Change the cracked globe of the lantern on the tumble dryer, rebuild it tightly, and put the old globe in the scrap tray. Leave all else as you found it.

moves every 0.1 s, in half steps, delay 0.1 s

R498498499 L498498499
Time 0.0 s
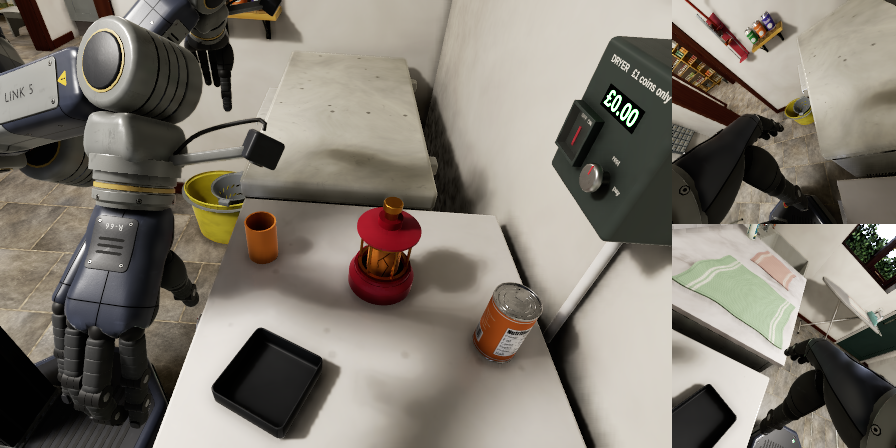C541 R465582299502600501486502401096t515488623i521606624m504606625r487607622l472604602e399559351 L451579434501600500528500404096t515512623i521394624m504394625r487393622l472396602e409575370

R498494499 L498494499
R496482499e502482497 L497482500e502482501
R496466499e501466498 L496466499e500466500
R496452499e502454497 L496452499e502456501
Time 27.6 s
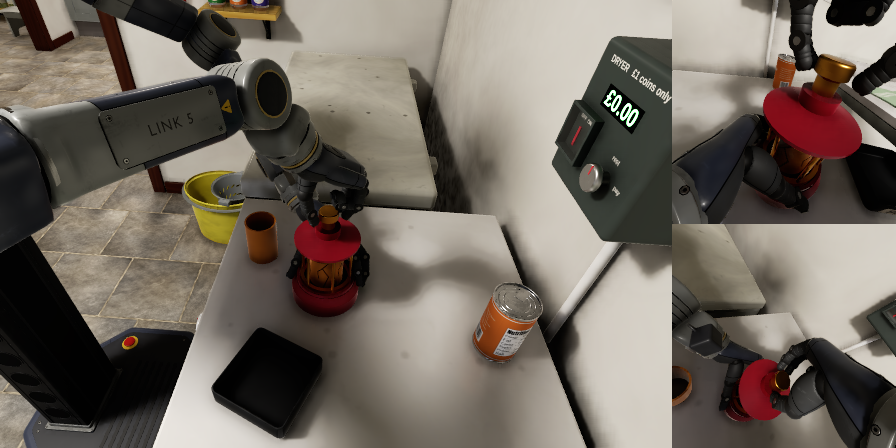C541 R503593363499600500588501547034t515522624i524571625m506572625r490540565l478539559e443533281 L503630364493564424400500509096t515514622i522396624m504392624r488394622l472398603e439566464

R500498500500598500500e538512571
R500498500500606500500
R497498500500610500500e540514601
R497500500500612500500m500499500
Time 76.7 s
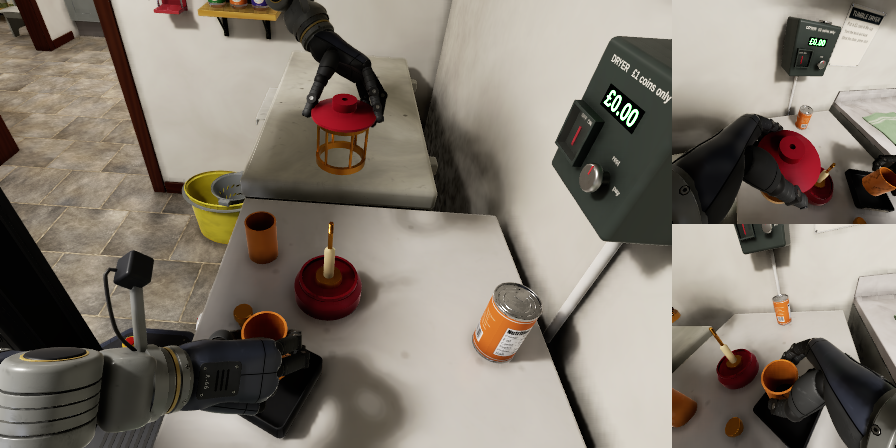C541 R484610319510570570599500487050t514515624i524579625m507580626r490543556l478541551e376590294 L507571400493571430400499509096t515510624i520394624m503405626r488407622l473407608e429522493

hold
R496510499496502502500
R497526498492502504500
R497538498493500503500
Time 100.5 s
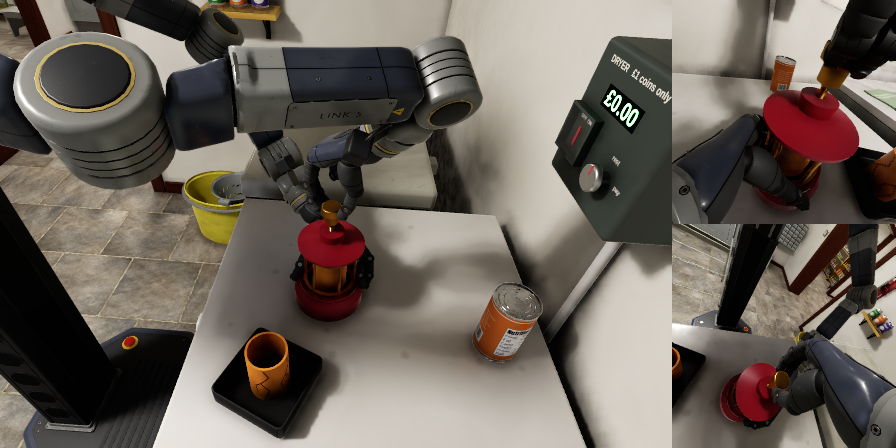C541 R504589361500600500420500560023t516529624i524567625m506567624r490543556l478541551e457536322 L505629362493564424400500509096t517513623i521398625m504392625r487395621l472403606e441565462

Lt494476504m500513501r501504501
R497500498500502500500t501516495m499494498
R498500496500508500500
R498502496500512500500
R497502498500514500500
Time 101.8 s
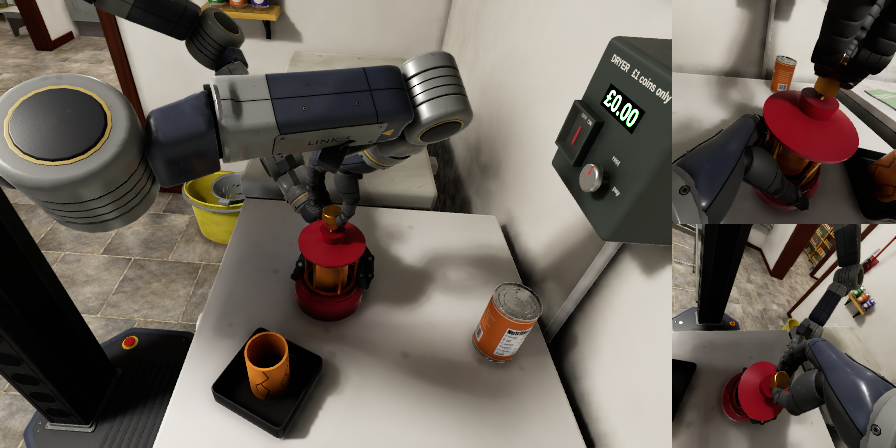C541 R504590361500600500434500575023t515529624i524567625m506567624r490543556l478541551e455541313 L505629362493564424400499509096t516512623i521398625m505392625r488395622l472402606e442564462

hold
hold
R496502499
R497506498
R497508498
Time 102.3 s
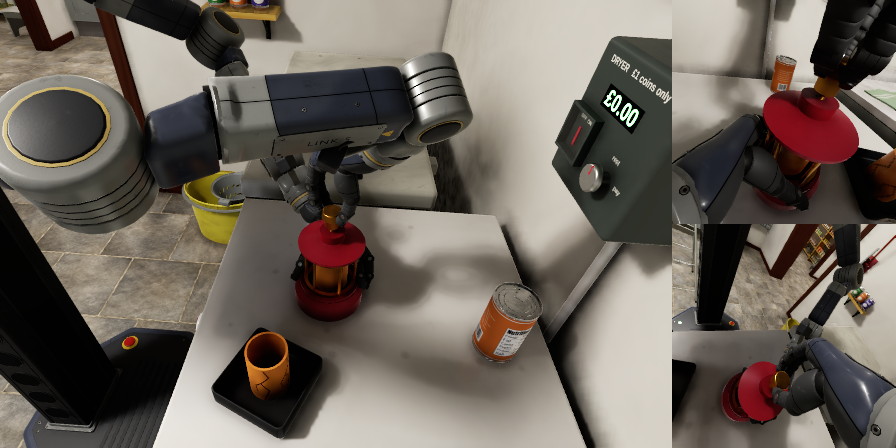C541 R504591361500600500434500575023t515529623i524567625m506567624r490543556l478541551e455541313 L505629362492564424400499509096t516512623i521398625m505392625r488395622l472403606e442564462

R497506500500506500500
R496502499500538500500
R496502499498576499500
R495502497500596500500e450556404
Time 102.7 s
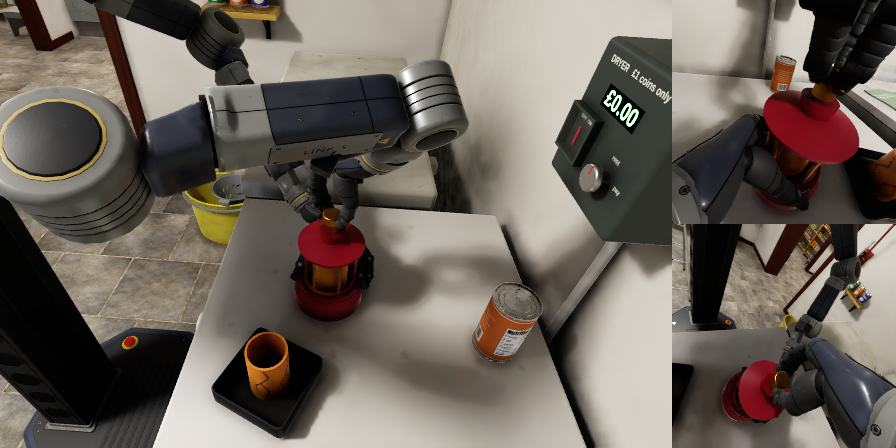C541 R504592361500600500443500582023t515529624i524566625m506567624r490543556l478541551e454544309 L505629362492564424400499509096t516512623i521398626m505392625r488395622l472403606e442564462

R495500497500604500500
R496502499500604500500
R497502500500602500500e448536445
R497500500500600500500e456534465
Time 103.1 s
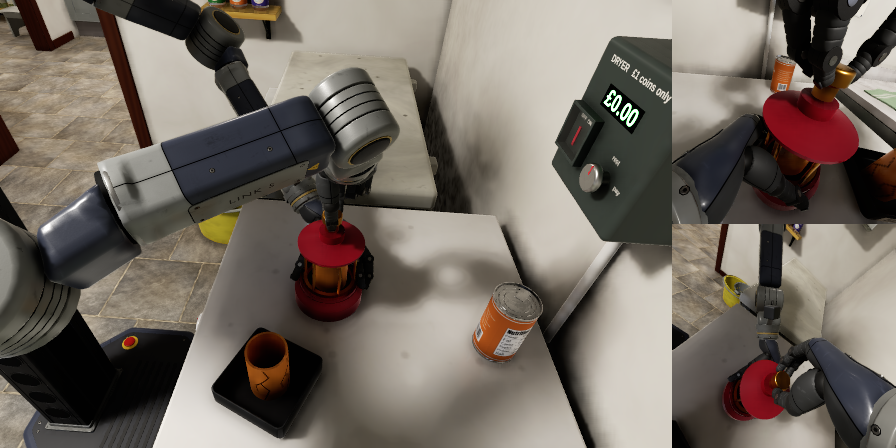C541 R504592360500600499513501599023t515529623i524566625m506567624r490543556l478541551e442555291 L504629362492564424400499509096t516512623i521398626m505392625r488395622l472403606e442564462

R497502500501598498500 Lt493478504i500511502r502504501
R497502500501596498500
R497500500500596500500
R497500500500598500500
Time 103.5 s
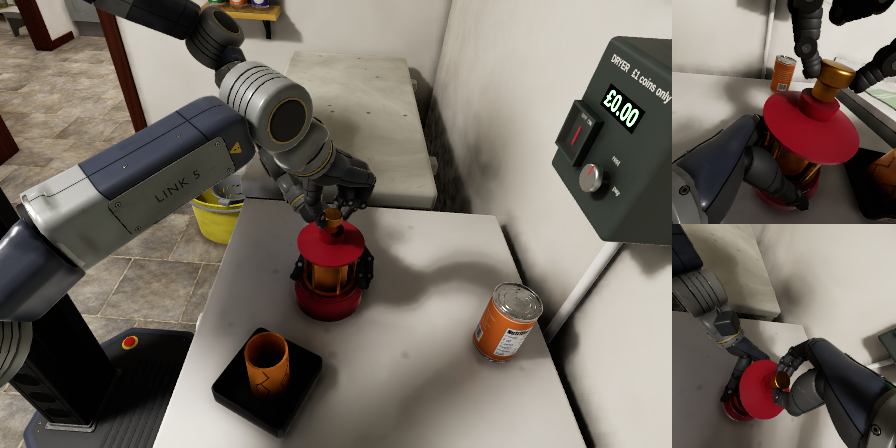C541 R504592361500600500576500565023t515529623i524566625m506567624r490543556l478541551e435561286 L504629362492564424400499509096t516513623i521399626m505392625r488395622l472403606e442564462

R499502502500602500500e525510549
R499500502500604500500
R499500502499606502500
R500500500499606502500e542490590
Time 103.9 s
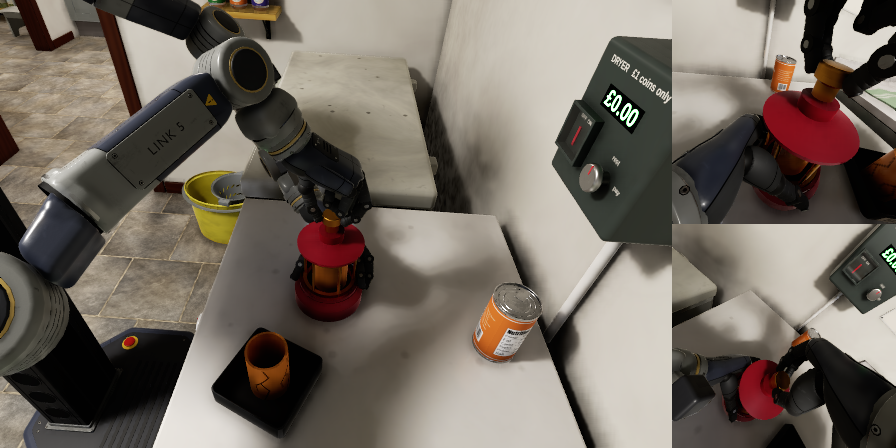C541 R504592361500600501600500496023t515529623i524566625m506567624r490543556l478541551e439564296 L504629362492564424400499509096t516513623i521399625m505392625r488395622l472403606e442564462

R498500499497606500500
R498500499498588499500t501509498i499494498m500497499
R498500499500546500500t500502500i500499500m500499500
R497500498500494500500t500499500i500501500m500502500
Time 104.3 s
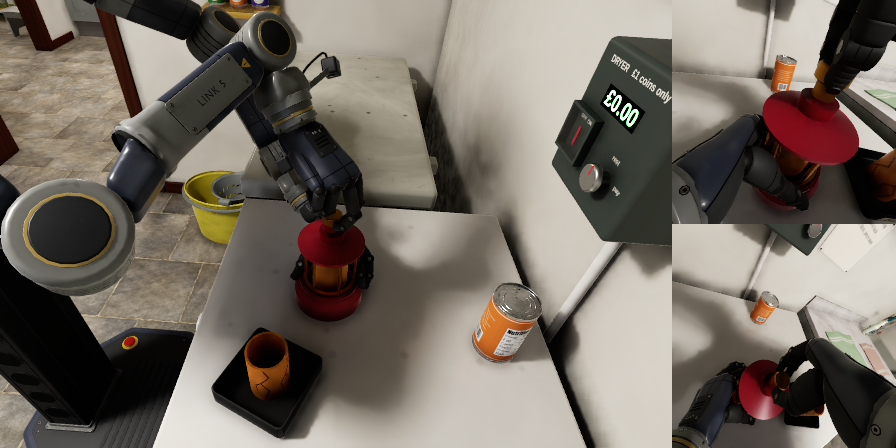C541 R504592361500600500568500427023t515528624i524566625m506567624r490543556l478541551e447562316 L505629362492564424400499509096t516513623i521399625m505392625r488395622l472403606e442564462

R496500495500440500500t500498500i500503500m500503500e487502442
R498500496500404500500t500498500i500503500m500503500
R497500498500390500500
R496498499500386500500m499500500e461504409
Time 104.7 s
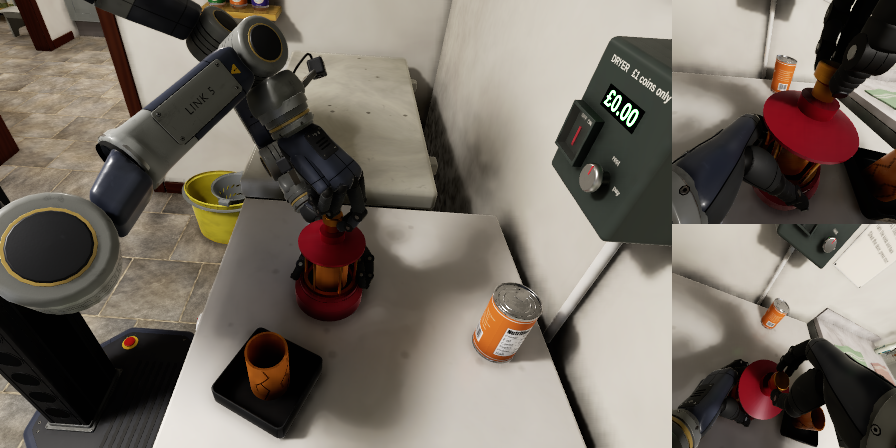C541 R504592361500600500590500457028t516526624i524569625m506569624r490543556l478541551e443563306 L505629362492564424400499509096t516513623i521399625m505392625r488395622l472403606e442564462

R496496499500386500500t499499500m500499500r500500501l500500501
R498496499501390498500t499498500i500501500m501500500r500498503
R500496500503396500500m501501500r500497504l501497503
R500496500503400500500r500498503
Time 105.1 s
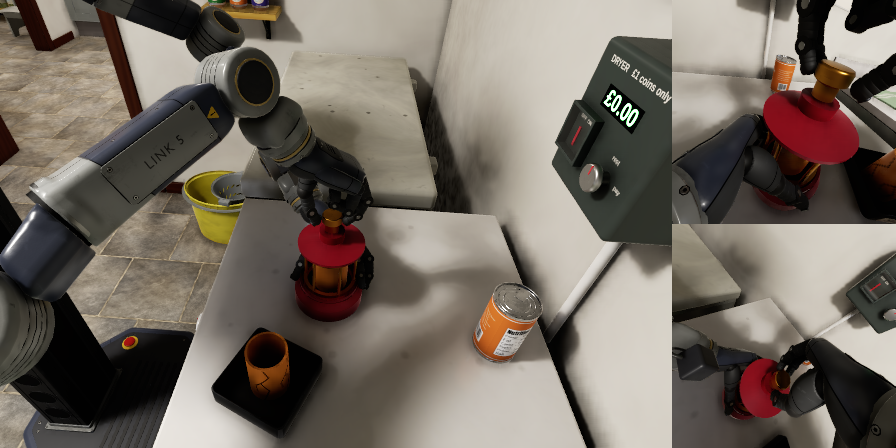C541 R503593361499600499593501537030t515525624i524570625m505569624r490542557l478541552e436563289 L505629362492564424400499509096t516513623i521399625m505392625r488395622l472403606e442564462

R499496502503402500500l501498503e514466488
R499496502503404500500r500500503
R500496500503402500500t500499500r500501503l500500502
R500498500501396498500m500501501r500501503l500500502e551462550
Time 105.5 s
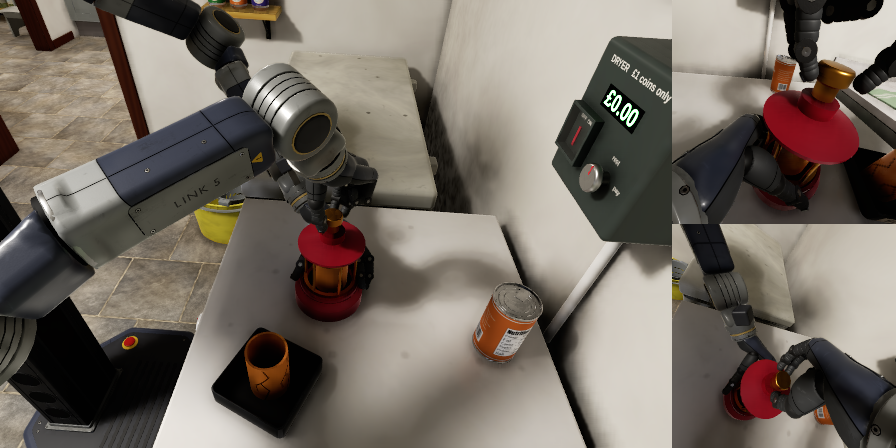C541 R504592360499600499544501590032t515524624i524571625m506570624r490540561l479539555e438557287 L505629362492564424400499509096t516513623i521399625m505392625r488395622l472403606e442564462

R499498502501392498500r500500502
R498498503500390500500r499500502l500500502
R498498503500398500500e558432602
R499496502500412500500r500500502l500500502
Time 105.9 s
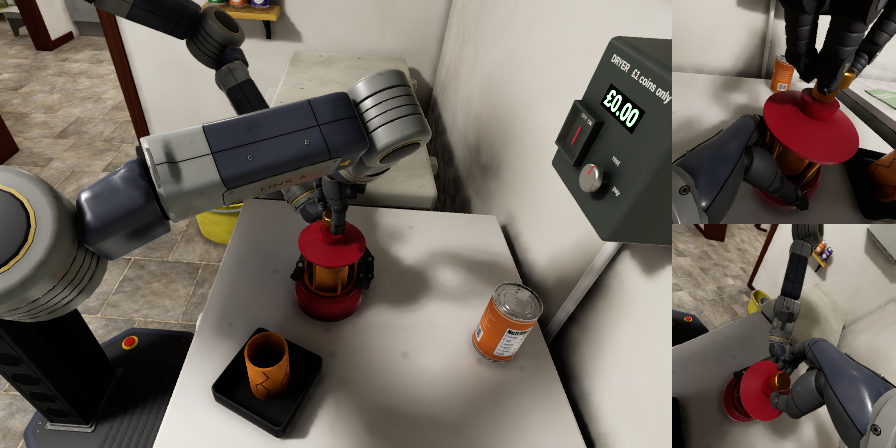C541 R504592361500600500458500591033t515523624i524571625m506572625r490541564l479539558e453544306 L505629362492564424400499509096t516513623i521399625m505392625r488395622l472403606e442564462

R500496497501424498500i500499500m500498500 Lt493479504m500514502r500505501
R496498499500446500500t500504500i500496500m500495500r500499501
R497498498498474499500m500495500
R495500497i500496500m500495500
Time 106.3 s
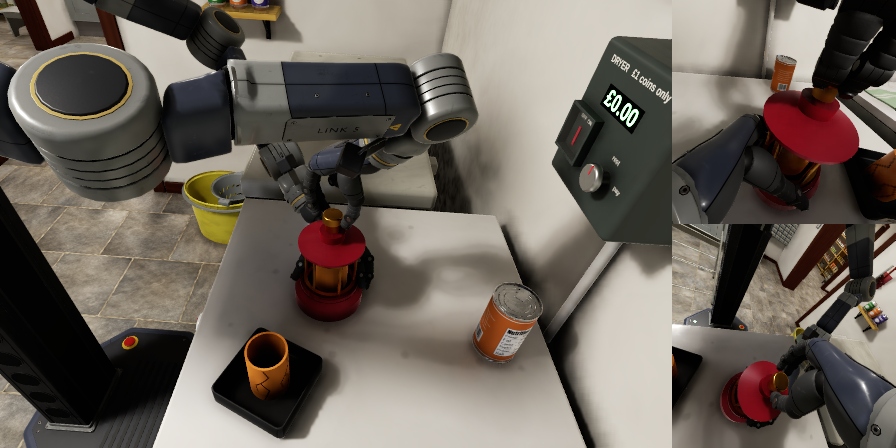C541 R504592361500600500422499562031t515523624i524570625m506570625r490541566l478539559e457537321 L505629362492564424400499509096t516513623i521399625m505392625r488395622l472403606e442564462

Rt500503500i500496500m500496500
R495500497500500500500t501500500i499500500m500499500
Rt501507498i499497499m500497498r500500499l501501499
Rt502514496i499494498m500494497r500500497l501501498
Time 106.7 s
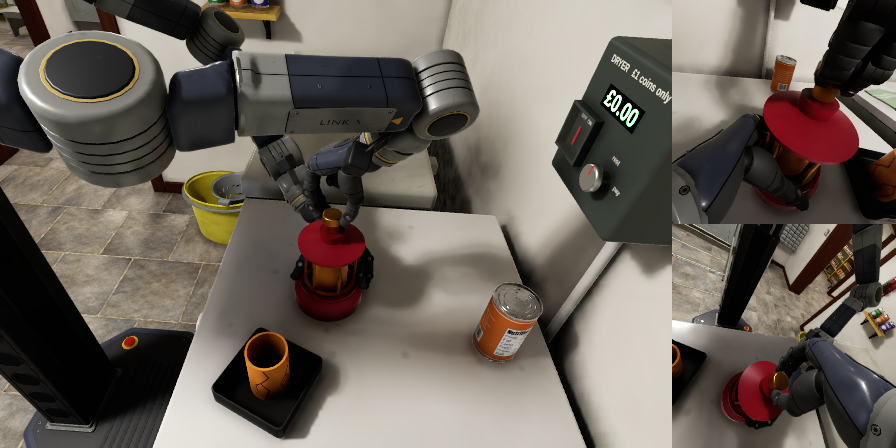C541 R504592361500600500420500560025t515526624i524566625m506566626r490540566l478539559e457536323 L505629362492564424400499509096t516513623i521399625m505392625r488395622l472403606e442564462

Rt502517495i499492497m500492496l501501497
R497500498500522500500t502516496i499492498m500492497r500500497
R495500497500552500500t502516496m500492497r500500497l501500498
R495500497500572500500l500500498e474540397
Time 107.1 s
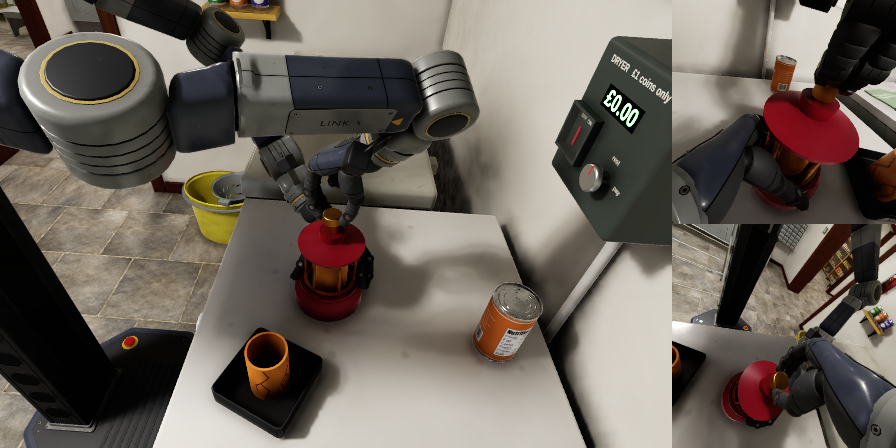C541 R504592361500600500427500568022t515528623i524566625m506565625r490540563l479540556e456540315 L505629362492564424400499509096t516513623i521399625m505392625r488395622l472403606e442564462

R495500497500586500500i499492498r500500497l500500498
R495500497500600500500
R494500498501608498500r500501497l500501498
R496500499501606498500e443540421
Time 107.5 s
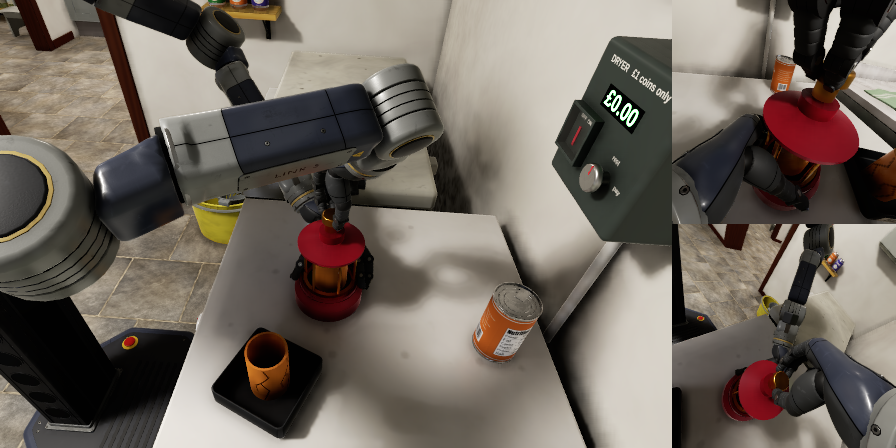C541 R504592361500600499486501599022t514528624i524566625m506565625r490540560l479540554e445550293 L504629362492564424400499509096t516513623i521399625m505393625r488396622l472403606e442564462

R496500499503600500500
R496500502502594501500r500501498l500501498
R496500502500592500500e474520482
R496500502500590500500
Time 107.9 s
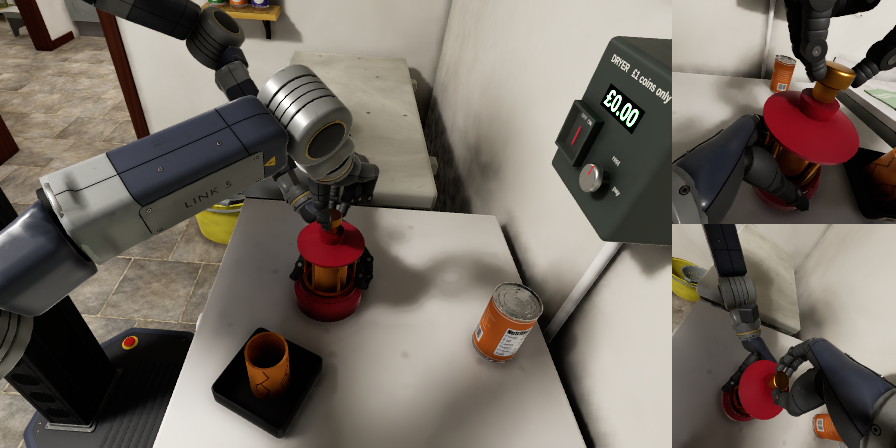C541 R504592360499600500556501583022t514528624i524566625m506565625r490541557l478541552e437555284 L504629362492564424400499510096t516513623i521399626m505393625r488396622l472403606e442564462

R496500502500590500500
R496500502498594499500r500501499
R498500503498600499500e527510548
R498500503500606500500
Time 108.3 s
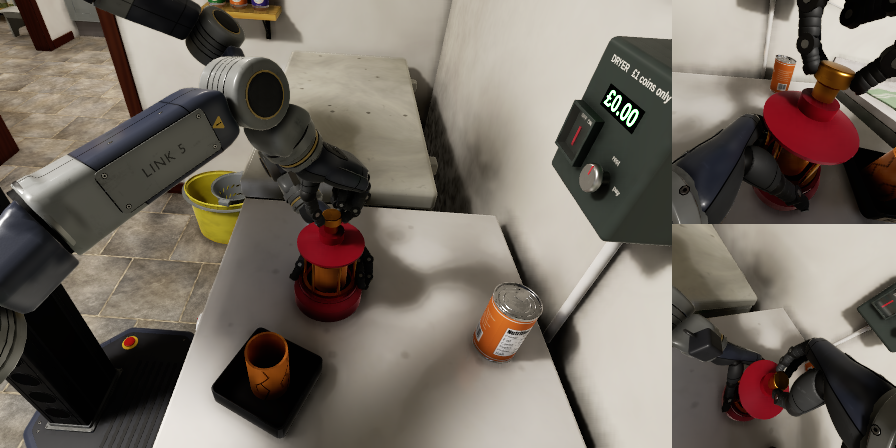C541 R504592360500600500596500529022t514528624i524566625m506565625r490542556l478542551e439558289 L504629362492564424400499509096t516513623i521399626m505393625r488396622l472403606e442564462

R498500503498610499500e544502587
R499500504497612500500
R499500504497614500500e541490606
R498500503498592499500t502509498i499496499m500495499
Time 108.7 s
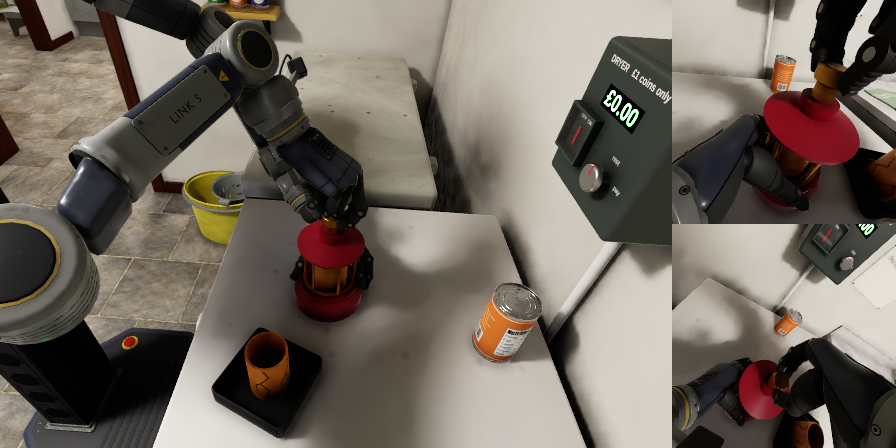C541 R504592361499600501586501450022t514528624i524566625m506565625r490542556l478542551e447558308 L504629362492564424400499509096t516513623i521399626m505393625r488396622l472403606e442564462

R496500502498546499500t501501500i500499500m500499500
R497500500497490500500t501499500i500502500m500501500
R498500499499436502500t500497500i500503500m500503500
R497500498500402500500t500497500i500504500m500504500e472504410
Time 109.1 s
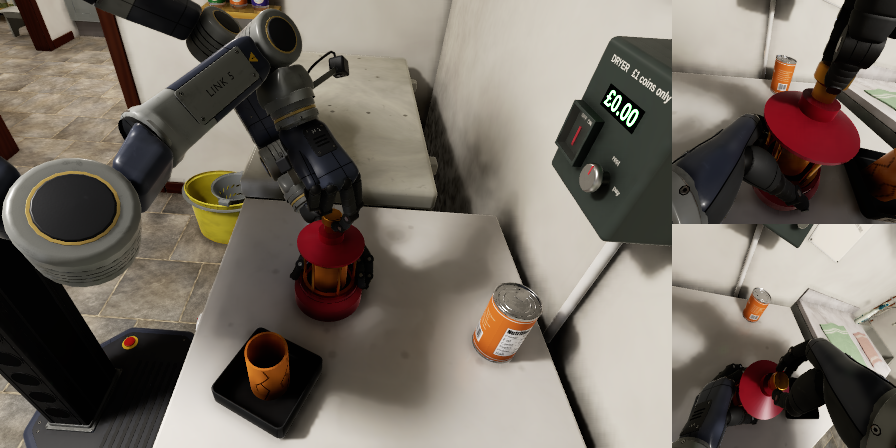C541 R504592361500600500576500435025t514527624i524567625m506567625r490542556l478542551e447559308 L505629362492564424400499509096t516513623i521399626m505393625r488396622l472403606e442564462

R497500498500390500500
R497500498500390500500i500501500r500500501e461496409
R498498499500392500500t501499500m500501500r500498503l500499501
R498498499501396498500t501499500i499500500m500501500r500498506l501498505e473478435
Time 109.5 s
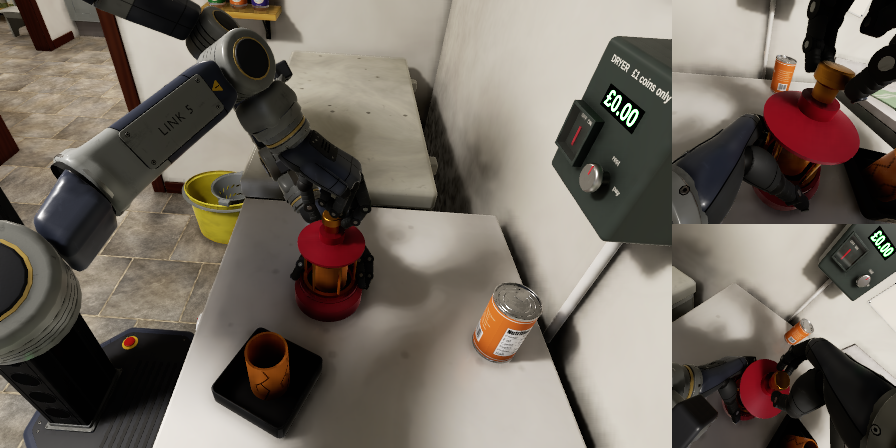C541 R503592361499600500600501500031t514524624i524570625m506570625r490542556l478542551e441559293 L505629362492564424400499509096t516513623i521399626m505393625r488396622l472403606e442564462

R498498499501404498500r500499505
R500498497502410501500t500499500i500501500r500500503
R501498498502412501500r500500502l500500502
R502498501501412498500r500500502l500500502e516484511
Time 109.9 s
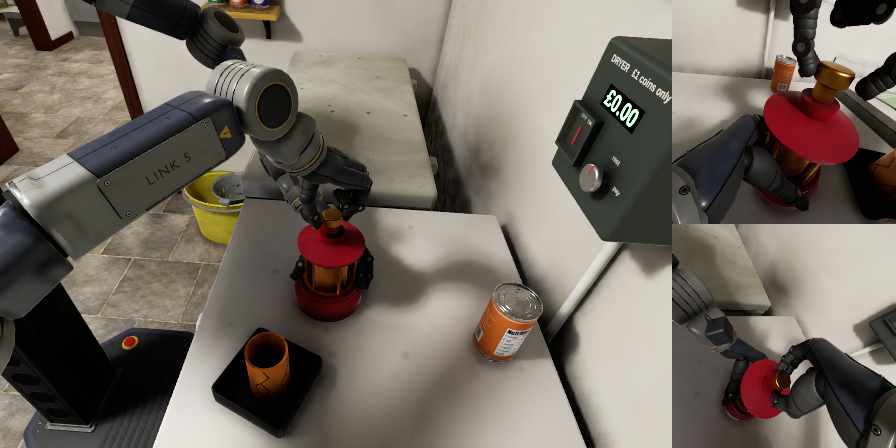C541 R503592361499600499575501567032t515524624i524570625m506571625r490541562l479539556e437554283 L505629362492564424400499509096t516513623i521399626m505393625r488396622l472403606e442564462

R500498500501410498500
R499498502500404500500r500500502l500500502
R497498500500398500500r500500502l500500502
R496498502500394500500
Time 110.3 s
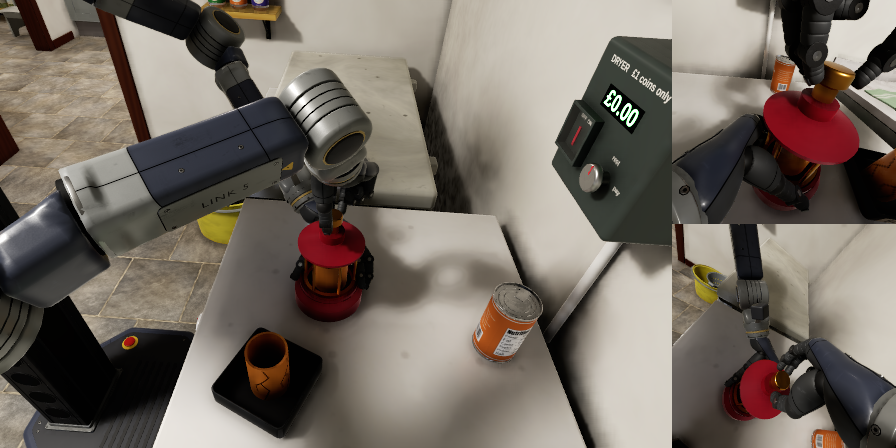C541 R504592360500600499507501600033t515523624i524571625m506571625r490540564l478539558e445550292 L505629362492564424400499509096t516513623i521399626m505393625r488396622l472403606e442564462

R499500502500394500500r500500501e560444603
R499500502500404500500r500500501
R500498500501414498500
R497498500500432500500t500504500i500496500m500495500 Lt492479504m500514501r502505501
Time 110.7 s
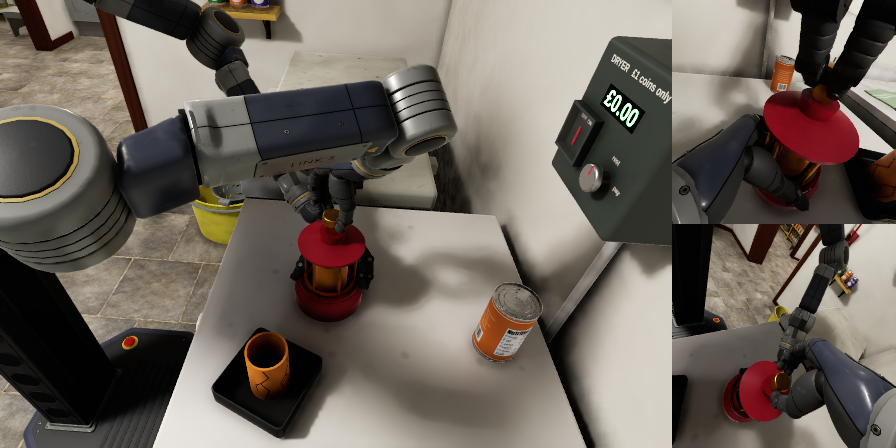C541 R504592361500600500444500583033t515523624i524571625m506571625r490540566l478539559e454541308 L505629362492564424400499509096t516513623i521399626m505393625r488396622l472403606e442564462

R496498499498462499500
R495498497498486499500i500496500m500495500
Rt500498500i500495500m500496500
Rt500502500i499499500m500499500
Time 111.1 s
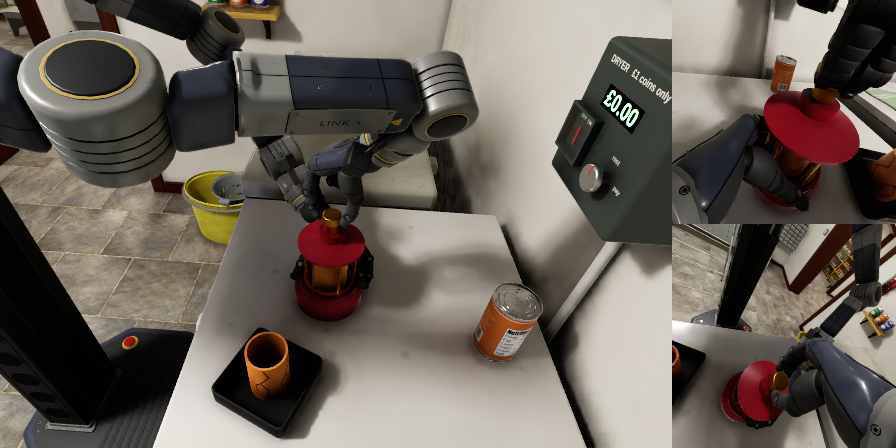C541 R504592361500600500420500560026t515526624i524568625m506567625r490540566l478539559e457536322 L505629362492564424400499509096t516513623i521399626m505393625r488396622l472403606e442564462

Rt501508498i499497499m500496498r500500497l501500498
Rt501514497i499495498m500494497
R495500497500512500500t501514497i499494498l501500497
R495500497500542500500i499493498m500492497r500500497e492516431
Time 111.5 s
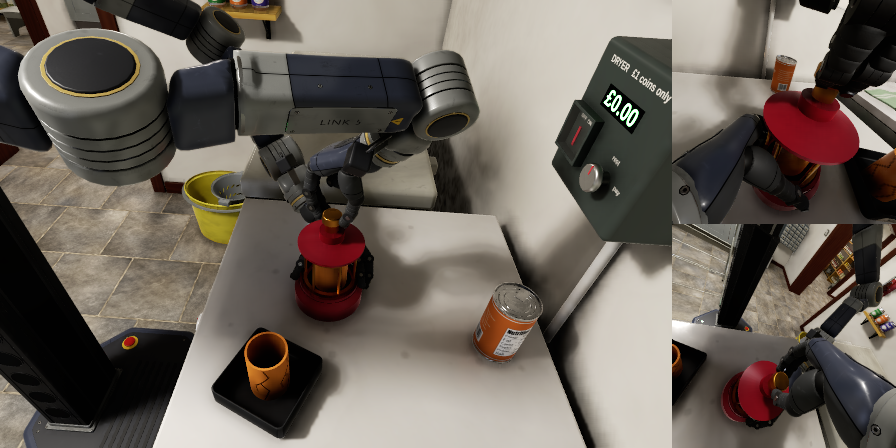C541 R504592361500600500420500560024t515527624i524566625m506566625r490540564l479539558e457536323 L505629362492564424400499509096t516513623i521399626m505393625r488396622l472403606e442564462

R495500497500566500500t502514496l500500498
R495500497500582500500t502516496i499492498m499491497r500500497l500500498
R495500497501598498500r500500497l500501498
R497500498501608498500l500501498e444544395
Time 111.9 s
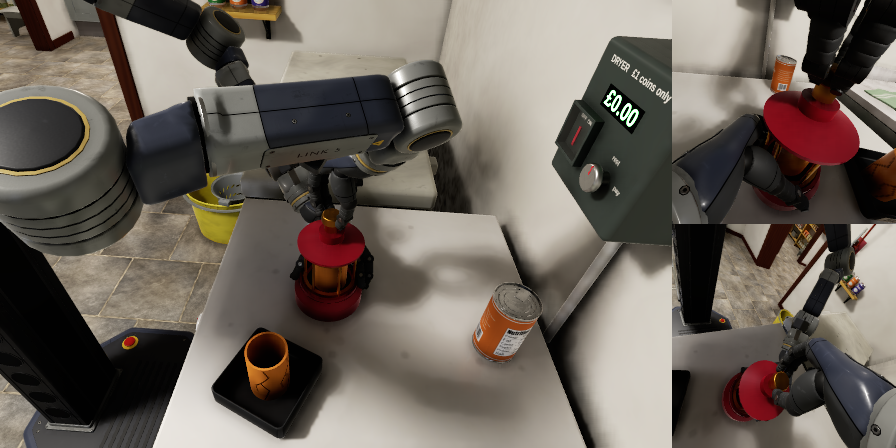C541 R504592361500600499452501588023t514528624i524566625m506565625r491540561l479540555e453542304 L505629362492564424400499509096t516513623i521399626m505393625r488396622l472403606e442564462

R496500499503608500500r500501497l500501498
R496500499503602500500
R496500499502594501500i499491498l500501498
R497500500500588500500r499501498
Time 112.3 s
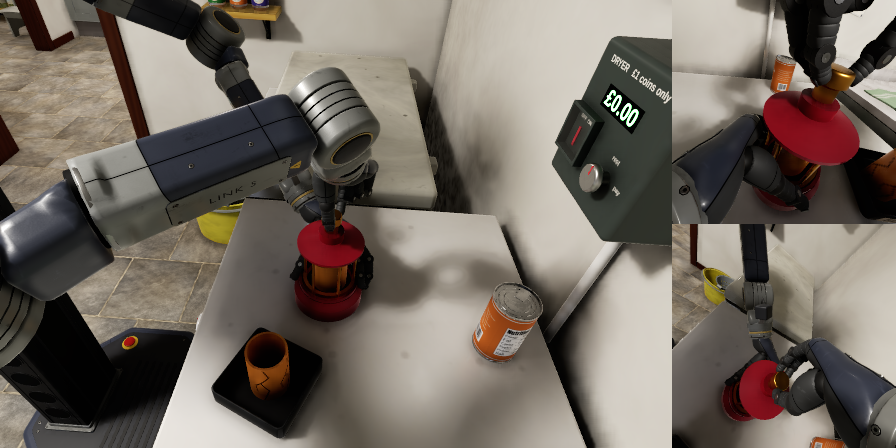C541 R504592360500600500536500593022t514529624i524566625m506566625r491541558l479541553e439550283 L504629362492564424400499509096t516513623i521399626m505393625r488396622l472403606e442564462

R497500500500588500500
R496500502500588500500
R496500502500588500500t503516495r500502499
R496500502498592499500
